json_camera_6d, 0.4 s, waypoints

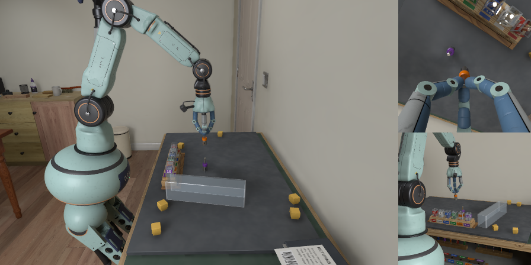R 21 -4 1021, 3 93 36, 0 -36 93, 3, tips 0 -10 146, 7 5 146, -9 4 146. Base. Camera 529, -2 -93 -36
{"arm": {"position": [0.021, -0.004, 1.021], "rotation": [-0.999, 0.033, 0.009, -0.004, -0.365, 0.931], "gripper": 0.003, "thumb": [0.000, -0.010, 0.146], "index": [0.007, 0.005, 0.146], "middle": [-0.009, 0.004, 0.146]}, "base": [0.000, 0.000, 0.000]}

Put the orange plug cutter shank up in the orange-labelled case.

{"arm": {"position": [-0.112, 0.045, 0.936], "rotation": [-1.000, 0.025, 0.005, -0.005, -0.360, 0.933], "gripper": 0.000, "thumb": [0.000, -0.001, 0.141], "index": [-0.004, -0.003, 0.139], "middle": [0.004, -0.001, 0.138]}, "base": [0.000, 0.000, 0.000]}
